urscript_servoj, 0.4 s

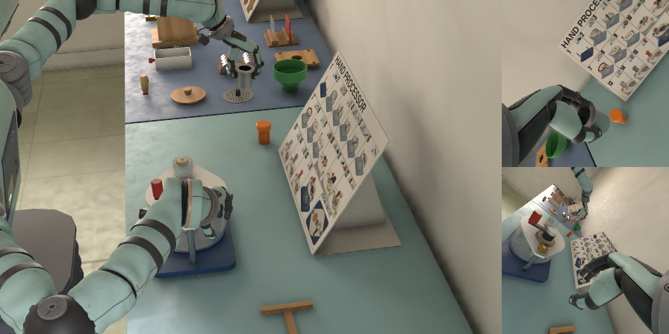R joints 62 76 -46 121 106 -50 9, 470 -138 208, 13 23 -97, 48 84 26, 36, tips 12 15 105, 20 63 105, 5 64 106. L joints 92 87 -92 75 121 -52 12, 594 479 192, -2 1 -100, -99 10 2, 31, tips 13 -15 104, 20 -59 105, 6 -58 106. Torso joints 236. Base. Camera 419 -1297 1082, 8 83 -55, 99 -12 -4
servoj([1.0862, 1.3262, -0.8105, 2.1050, 1.8555, -0.8703, 0.1614]) # right
rq_move(141) # right
set_thumb([0.012, 0.015, 0.105]) # right
set_index([0.020, 0.063, 0.105]) # right
set_middle([0.005, 0.064, 0.106]) # right
servoj([1.5989, 1.5155, -1.6115, 1.3048, 2.1089, -0.8989, 0.2142]) # left
rq_move(157) # left
set_thumb([0.013, -0.015, 0.104]) # left
set_index([0.020, -0.059, 0.105]) # left
set_middle([0.006, -0.058, 0.106]) # left
set_torso([0.236])
set_base([0.000, 0.000, 0.0000])

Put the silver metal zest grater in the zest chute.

servoj([1.0885, 1.3263, -0.8103, 2.1046, 1.8560, -0.8720, 0.1630]) # right
rq_move(140) # right
set_middle([0.005, 0.064, 0.105]) # right
servoj([1.7157, 1.6059, -1.5499, 1.6272, 2.2976, -1.0878, 0.0260]) # left
rq_move(204) # left
set_thumb([0.014, -0.028, 0.102]) # left
set_index([0.019, -0.051, 0.104]) # left
set_middle([0.005, -0.050, 0.103]) # left
